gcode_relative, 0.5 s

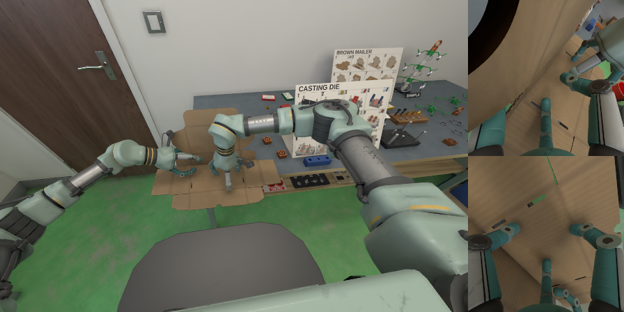R 483 -36 16, 0 0 -100, -49 87 0, 84, tips 0 -55 146, 44 25 146, -38 24 145. L 547 84 53, 22 -82 -53, -42 -57 70, 51, tips 0 34 147, 28 -15 146, -30 -17 147. Base. Head -8 48. Camera 101 -10 561, 66 -9 -74, -14 -99 0

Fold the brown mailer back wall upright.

T1 G91 G1 X0.0 Y0.0 Z0.0 A0.0 B0.0 C0.0 S89.0
T2 G91 G1 X-0.4 Y0.7 Z-0.4 A0.4 B-0.9 C0.0 S48.7
T2 M100 (index) 3.9 -3.3 0.9
